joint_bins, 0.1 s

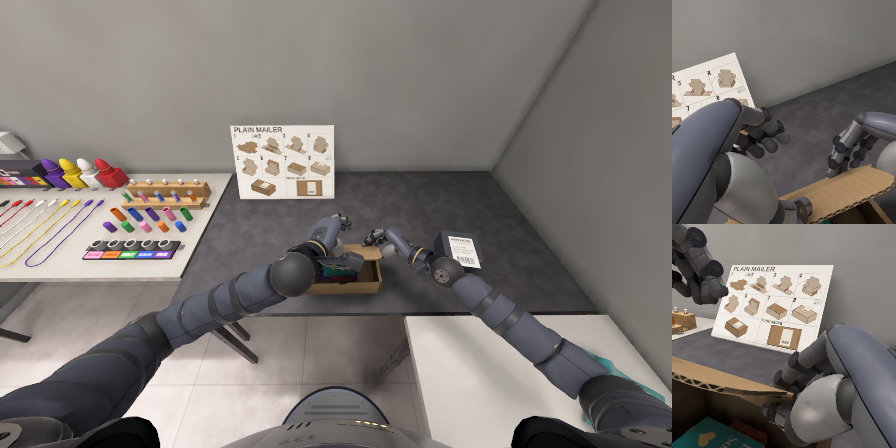R joints 14 43 -38 106 70 -13 11, 523 -92 139, 21 75 -63, 87 14 47, 3, tips 18 32 124, 21 49 125, 4 51 125, -13 52 123, -27 49 110. L joints 34 25 -61 129 -3 -76 77, 474 -27 224, 34 -43 -84, -93 1 -38, 55, tips 16 -14 124, 21 -84 126, 4 -84 126, -13 -85 122, -27 -87 109. Torso joints 812. Base. Head 0 48. Camera 128 0 672, 67 0 -74, 0 -100 0

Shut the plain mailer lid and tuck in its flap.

129 128 127 127 129 128 127 0 129 128 127 128 129 128 128 128 128 128 129 129 128 128 128 125 128 127 123 124 134 129 169 128 129 128 128 128 128 128 128 128 128 128 128 128 128 128 128 128 128 128 128 128
